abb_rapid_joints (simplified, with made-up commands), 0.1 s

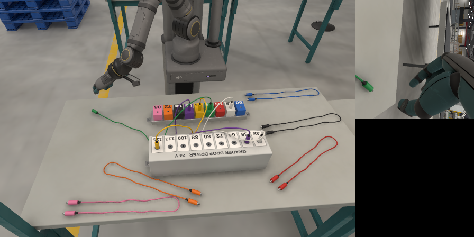R joints 46 22 9 116 96 -43 -108, 328 -369 151, -48 -36 -80, 58 -82 2, 14, tips 13 21 104, 13 58 105, 6 36 62. Torso joints 583. Base. Camera 1087 -102 748, -69 4 -72, 7 100 -1
MoveAbsJ [45.8,22.4,9.4,115.6,95.6,-43.2,-108.5], v10, fine, tool0;
g_MoveTo 13.6;
Set_thumb [12.6,21.1,104.1];
Set_index [12.8,58.3,105.1];
Set_middle [5.5,36.2,61.8];
Set_torso [582.7];
Set_base [0.0,0.0,0.0];

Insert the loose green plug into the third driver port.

MoveAbsJ [46.1,32.7,5.1,116.6,67.9,-39.2,-92.7], v500, fine, tool0;
g_MoveTo 13.9;
Set_thumb [12.0,20.4,104.0];
Set_index [12.7,58.6,105.2];
Set_middle [5.5,36.2,62.0];
Set_base [0.2,0.1,0.0];
